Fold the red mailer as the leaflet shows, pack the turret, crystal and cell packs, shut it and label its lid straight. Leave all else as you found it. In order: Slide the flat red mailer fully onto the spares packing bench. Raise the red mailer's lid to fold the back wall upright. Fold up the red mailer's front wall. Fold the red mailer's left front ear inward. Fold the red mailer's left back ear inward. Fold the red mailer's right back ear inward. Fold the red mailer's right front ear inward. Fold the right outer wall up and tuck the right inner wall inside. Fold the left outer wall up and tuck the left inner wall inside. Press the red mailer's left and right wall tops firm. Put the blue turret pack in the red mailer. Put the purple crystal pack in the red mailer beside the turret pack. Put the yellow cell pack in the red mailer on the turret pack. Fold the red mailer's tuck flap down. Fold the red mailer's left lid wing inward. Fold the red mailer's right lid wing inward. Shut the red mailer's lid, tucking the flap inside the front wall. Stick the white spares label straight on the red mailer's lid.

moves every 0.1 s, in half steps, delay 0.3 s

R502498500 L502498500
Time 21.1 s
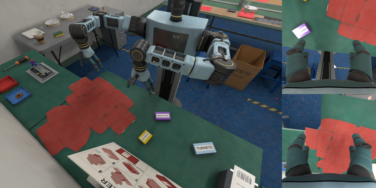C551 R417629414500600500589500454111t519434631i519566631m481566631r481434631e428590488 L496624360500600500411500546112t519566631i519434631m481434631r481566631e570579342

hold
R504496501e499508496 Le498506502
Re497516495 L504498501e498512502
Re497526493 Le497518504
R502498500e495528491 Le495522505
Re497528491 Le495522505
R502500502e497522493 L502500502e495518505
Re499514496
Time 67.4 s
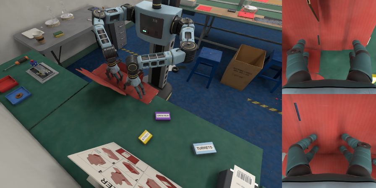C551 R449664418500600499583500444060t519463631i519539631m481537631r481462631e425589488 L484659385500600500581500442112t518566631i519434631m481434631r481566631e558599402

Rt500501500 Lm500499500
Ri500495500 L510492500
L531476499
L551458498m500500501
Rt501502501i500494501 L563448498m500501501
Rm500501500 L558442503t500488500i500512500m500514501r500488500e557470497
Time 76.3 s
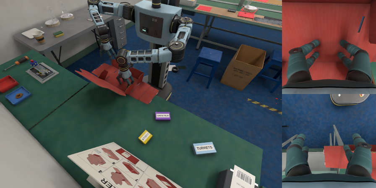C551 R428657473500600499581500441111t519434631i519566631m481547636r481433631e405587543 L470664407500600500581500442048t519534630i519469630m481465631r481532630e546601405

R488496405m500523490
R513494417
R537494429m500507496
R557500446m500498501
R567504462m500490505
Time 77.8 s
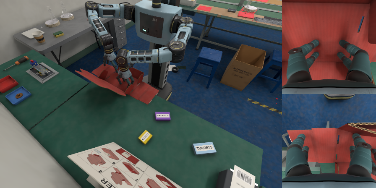C551 R441660447500600500581500442111t519434631i519567631m481567631r481433631e409584513 L470664407500600500581500442048t519533630i519468630m481464631r481532630e546601405

R470490497500502500500
R439480501t500506500i500494500m500493500r500507500
R415478513498502498500t500513500i500487500m500487500r500513500
R412482533497502495500t500512500i500487500m500488500r500512500
R424488561494502489500t500512500i500488500m500488500r500511500
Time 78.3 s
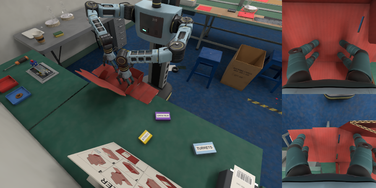C551 R437658447500600499581500441111t519435631i519567631m481566631r481435631e409584515 L470664407500600500581500442048t519533630i519468630m481464631r481531630e546601405

R438492584487500482500t500512500i500488500m500488500r500511500
R453496596482500475500t500512500i500487500m500488500r500512500
R457502595477500468500t500512500i500487500m500488500r500511500
R456516574470500457500t500505500i500490500m500490500r500510500
R452530551464500448500t500504500i500495500m500495500r500504500
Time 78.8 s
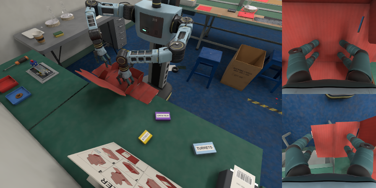C551 R422656460509599492580488441076t519455631i519548631m481547631r481453631e405588538 L470664407500600500581500442048t519533630i519468630m481464631r481532630e546601405

R447540530459500439500t500502500i500496500m500496500r500504500
R445546518455500436500t500507499i500491499m500492499r500508499
R443554513453500438500t500501500i500498500m500499500r500502500
R448564510455502440500
R458576508457502449500
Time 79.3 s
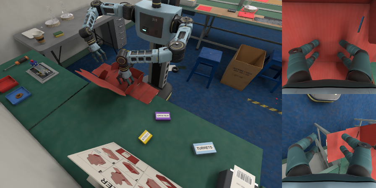C551 R413662470548581467565442452054t519465631i519535631m481535631r481464631e408596558 L470664407500600500581500442048t519533630i519468630m481464631r481532630e546601405

R471586504462504456500r500499500
R488582496471504467500
R506570487477504476500i500501500e495550441
R526544474486502486500
R539514468
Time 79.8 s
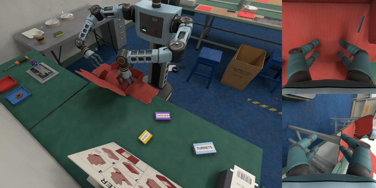C551 R406675472569552450541414469057t519463631i519536631m481537631r481463631e406605550 L470664407500600500581500442048t519533630i519468630m481464631r481532630e546601405

R537474471500500500500
R525440480505500507500
R519414485510500514500
R521400485517500523500
R527396480522500530500
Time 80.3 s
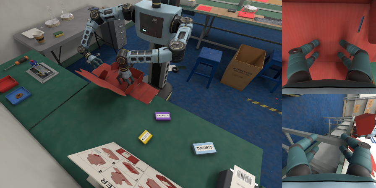C551 R412677467572545447536411473057t519463631i519536631m481537631r481463631e406606547 L470664407500600500581500442048t519533630i519468630m481464631r481532630e546601405

R530396476525500536500
R533402471527500537500
R538408463527500537500
R546418454523500532500i500502501
R550428449522500530500
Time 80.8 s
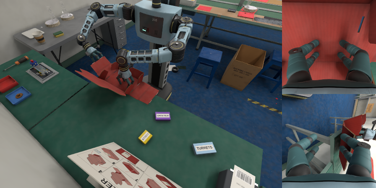C551 R416657464561565455553424461057t519463631i519536631m481537631r481463631e407597556 L470664407500600500581500442048t519533630i519468630m481464631r481532630e546601405

R557440446518500525500e490462444
R561452445517500523500e492460436
R563464445513500518500i500501500e494462432
R558476452510502514500e497468439
R517490484508502511500e500480474
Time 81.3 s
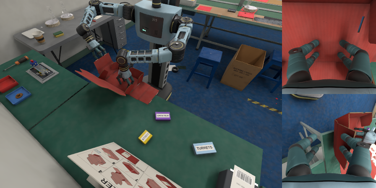C551 R426643454546582466566443451057t519463631i519537632m481537631r481463631e406590548 L470664407500600500581500442048t519533630i519468630m481464631r481532630e546601405

R469506519508500511500
R432516546508500513500i500502499
R418524558510500516500 L506514499t500504501i500496501m500500501
R418530560513500518500 L506478499t500509502i500490502m500494502r500510502
R425530555515500519500 L508434501502502502500t500519502i500480502m500484502r500520502
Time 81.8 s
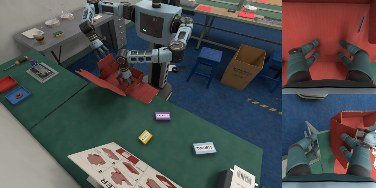C551 R426642453537588472571453448058t519463631i519537631m481537631r481463631e405586544 L470664407500600500581500442048t519533630i519468630m481464631r481532630e546601405

R449522541 L510392500508502511500t500523500i500475500m500478500r500524500
R474510526i500499500 L515370496515504523500t500518499m500482499r500520499
L518382491517510537500
R499502504502500502500 L513404482515520549500i500495499m500495499
L506436477507534560500
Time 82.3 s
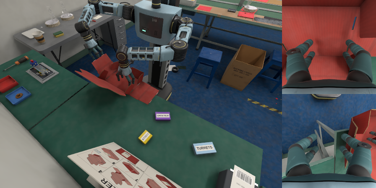C551 R413647462529593479575464445059t519463631i519538631m481537631r481463631e406588550 L471651406495600504581506441094t519556632i519446632m481446632r481554632e551596404

L500462476497546568500
L498478475490554575500
L499484478488556577500
L503486478486556579500
L509488479486556579500
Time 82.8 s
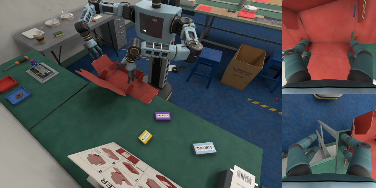C551 R412647463528594479575465444058t519463631i519537631m481537631r481463631e406588550 L470638402458590514554538425102t519559631i519441631m481441631r481560631e569599401

L515490480486556579500
L519494479485556581500
Ri500500501 L526498478485556581500
L530502476485556581500
L535508473485556581500
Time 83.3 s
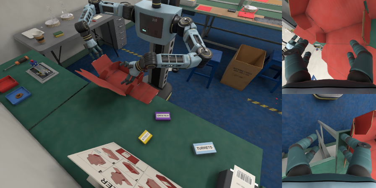C551 R413647463528594479575465444057t519463631i519537631m481537631r481463631e406588550 L471635399426559533496545411102t519559631i519441631m481441631r481560631e584611404

L537512471488552577500
Ri500501500 L527512480491538557500
L518506491
R502498502 L508502499498508516500
L504500503
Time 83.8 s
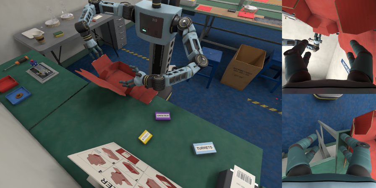C551 R413647463528594479575465444057t519463631i519537632m481537631r481463631e406588550 L477635394422522558446522419102t519559631i519441631m481441631r481560631e581624408

hold
hold
hold
hold
hold
R501498504 L504498503
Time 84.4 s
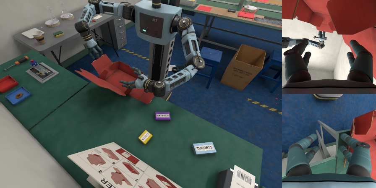C551 R413647463528594479575465444058t519463631i519537631m481537631r481463631e406588550 L478636394422517561442517421102t519559631i519441631m481441631r481560631e580626409

hold
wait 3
L499516504t500502500i500498500m500498500r500501500
L499530508
L500534510500498500500r500501500
L506528513
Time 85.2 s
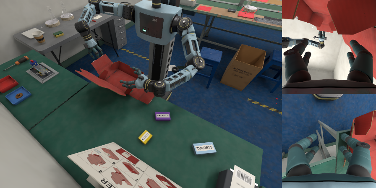C551 R413647463528594479575465444058t519463631i519537631m481537631r481463631e406588551 L478636394422517561442517421103t519560631i519441631m481440631r481560631e580626409

L513518520
L518510527
L523504532
L525504534t500505500i500495500m500495500r500505500
L525506534498502502500t500506500
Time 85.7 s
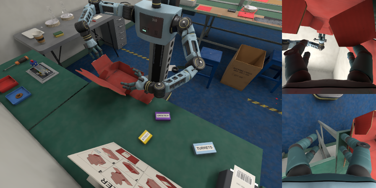C551 R412647463528594479575465444058t519463631i519537631m481537631r481463631e406588551 L479641397422517560443517420107t518562631i519439631m481439631r481561631e583628410

L525510532493502505500
L522516530486500510500t501502500
L518518525482500513500t501496500i500504500m500504500r500496500
L512514516484500512500t501495501i500507502m500506502r500494502
L505510509t500492502i500511503m500511503r500489503
